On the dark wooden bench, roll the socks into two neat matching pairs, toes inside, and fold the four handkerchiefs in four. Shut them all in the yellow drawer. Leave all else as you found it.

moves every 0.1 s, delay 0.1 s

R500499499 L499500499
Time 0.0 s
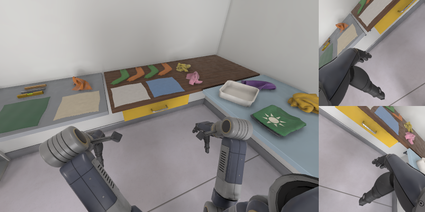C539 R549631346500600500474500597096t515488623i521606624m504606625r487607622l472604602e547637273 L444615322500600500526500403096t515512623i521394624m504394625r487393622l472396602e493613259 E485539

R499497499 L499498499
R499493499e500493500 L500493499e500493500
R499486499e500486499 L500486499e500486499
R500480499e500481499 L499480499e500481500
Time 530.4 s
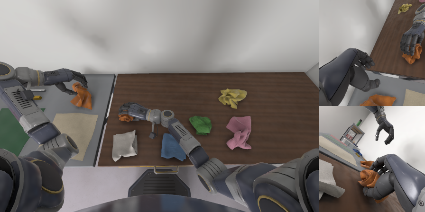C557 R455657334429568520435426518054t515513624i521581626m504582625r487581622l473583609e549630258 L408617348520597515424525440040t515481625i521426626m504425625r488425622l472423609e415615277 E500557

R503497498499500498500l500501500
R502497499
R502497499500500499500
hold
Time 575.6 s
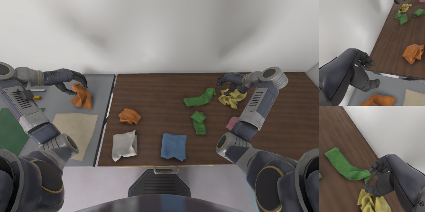C558 R585636360495600509453490587034t515522625i521571625m504572625r487572622l473574610e565623276 L408616348519597515424525440040t515481625i521426626m504425625r488425622l472423609e414615277 E500557

R482500474498508499500
R482500474498508499500
R482500473498509499500
R482500473498509500500
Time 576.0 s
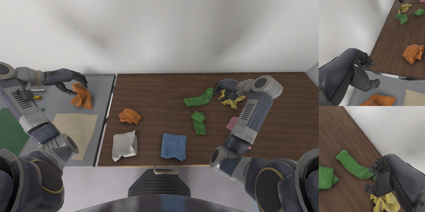C558 R577636349498600507464493593034t515522625i521571625m504572625r487572622l473574610e559628264 L408616348519597515424525440040t515481625i521426626m504425625r488425622l472423609e414615277 E500557

R482500473498508500500
R483502474499507500500
R483505475499507500500
R484508476499507500500
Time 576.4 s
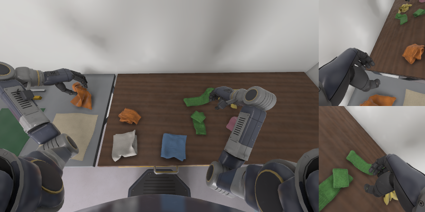C557 R569637338499600505476495597034t515522625i521571625m504572625r487572622l473574610e554631251 L408617348519597515424525440040t515481625i521426626m504425625r488425622l472423609e414615277 E500557

R485509477499507500500
R487509479499507500500
R487510480499506500500
R489510482499505500500
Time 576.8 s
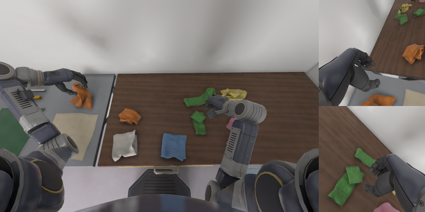C557 R562641328500600504486496599034t515522625i521571625m504572625r487572622l473574610e551631236 L408617348519597515424525440040t515481625i521426626m504425625r488425622l472423609e414615277 E500557

R490510484499505500500
R491509485500504500500
R492508486500504500500
R493507488499504500500
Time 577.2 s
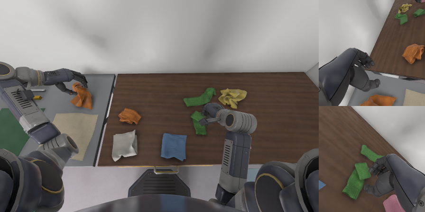C557 R558645321500600503493497600034t515522625i521571625m504572625r487572622l473574610e550629225 L408617348519597515424525440040t515481625i521426626m504425625r488425622l472423609e414615277 E500557

R494507489499503500500
R494506490500502500500
R495505491500502500500
R498503494500502500500
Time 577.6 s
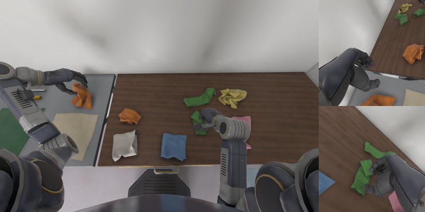C557 R555648317501600502498498600034t515522625i521571625m504572625r487572622l473574610e550627218 L408617348519597515424525440040t515481625i521426626m504425625r488425622l472423609e414615277 E500557

hold
hold
hold
hold
hold
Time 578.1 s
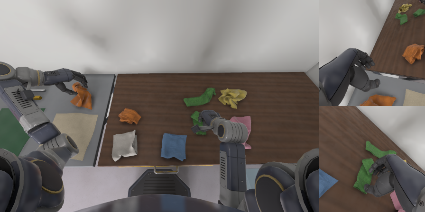C557 R554649316501600502499498600034t515522625i521571625m504572625r487572622l473574610e550627218 L408617348519597515424525440040t515481625i521426626m504425625r488425622l472423609e414615277 E500557

R501501499
hold
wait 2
R501502499
R501505499
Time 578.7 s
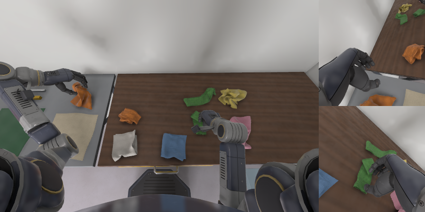C557 R554649316501600502499498600034t515522625i521571625m504572625r487572622l473574610e550627217 L408617348519597515424525440040t515481625i521426626m504425625r488425622l472423609e414615277 E500557

R501508500
R501509500501500501500
R501510499
R501511499
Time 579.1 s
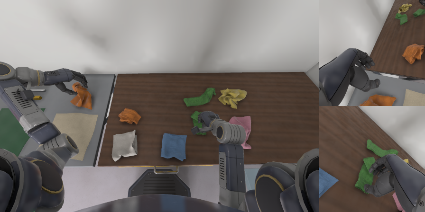C557 R554654317500600503499497600034t515522625i521571625m504572625r487572622l473574610e549626216 L408617348519597515424525440040t515481625i521426626m504425625r488425622l472423609e414615277 E500557

R500511499
R500511499
R500510499
R501510499
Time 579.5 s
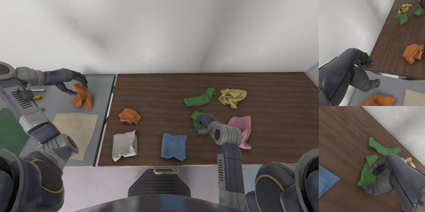C557 R554658317500600503499497600034t515522625i521571625m504572625r487572622l473574610e549625214 L408617348519597515424525440040t515481625i521426626m504425625r488425622l472423609e414615277 E500557

R501509499
R501507499
R500505499
R500503499
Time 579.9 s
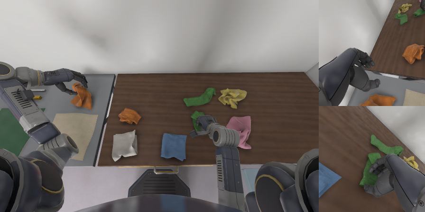C557 R554662317500600503499497600034t515522625i521571625m504572625r487572622l473574610e549625213 L408617348519597515424525440040t515481625i521426626m504425625r488425622l472423609e414615277 E500557

R501502499
hold
R501501500
hold
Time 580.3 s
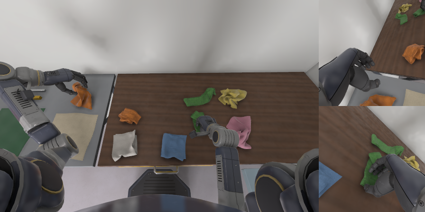C557 R554663317500600503499497600034t515522625i521571625m504572625r487572622l473574610e549625213 L408617348519597515424525440040t515481625i521426626m504425625r488425622l472423609e414615277 E500557

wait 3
R500501499
R500502499
R501502499
R501502499
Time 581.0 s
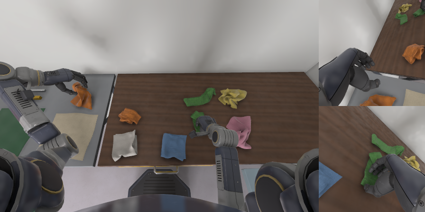C557 R554663317500600503499497600034t515522625i521571625m504572625r487572622l473574610e549625213 L408617348519597515424525440040t515481625i521426626m504425625r488425622l472423609e414615277 E500557

hold
hold
R501502499
R501503499
hold
hold
hold
R501502499
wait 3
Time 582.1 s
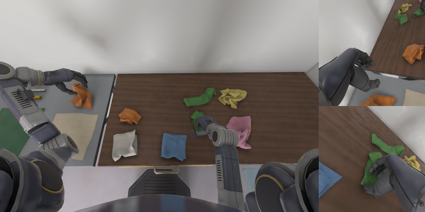C557 R554663317500600503499497600034t515522624i521571625m504571626r487572622l473574610e549625213 L408617348519597515424525440040t515481625i521426626m504425625r488425622l472423609e414615278 E500557

hold
hold
Rm500500501
Rt499500500
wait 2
R501503498t500505500i500496500m500494500r500495500l500496500
hold
Rt500506500i500496500m500494500r500494500l500496500
R501503499t500506500i500496500m500494500r500494500l500495500
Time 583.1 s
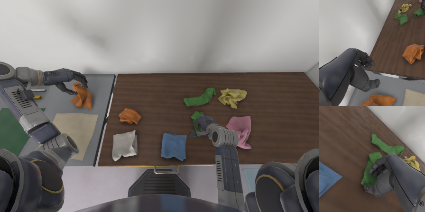C557 R554663317500600503499497600027t515524625i521567625m504565626r487566622l472570610e549625213 L408617348520597515424525440040t515481625i521426626m504425625r488425622l472423609e414615278 E500557

Rt500506500i500496500m500494500r500494500l500495500
R501502499t500506499i500496500m500494499r500494500l500494500
Rt500507499i500496500m500494499r500494500l500494500
Rt500506500i500496500m500495500r500494500l500494500
